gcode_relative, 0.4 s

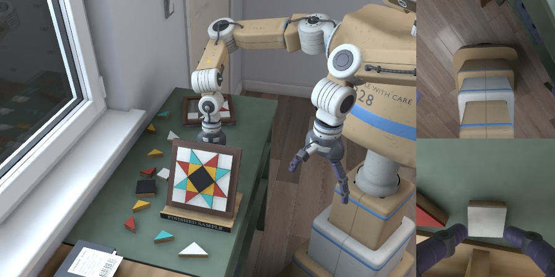R 345 -397 861, 15 14 -98, -68 73 0, 35, tips 0 -26 146, 0 25 147. L 347 -11 1073, 0 0 -100, 0 -100 0, 126, tips 0 75 146, 0 -74 147. Base. Camera 985 342 1730, -52 -61 -60, -75 66 -3

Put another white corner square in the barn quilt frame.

T1 G91 G1 X-0.1 Y-0.1 Z-9.7 A0.0 B0.0 C0.0 S35.8
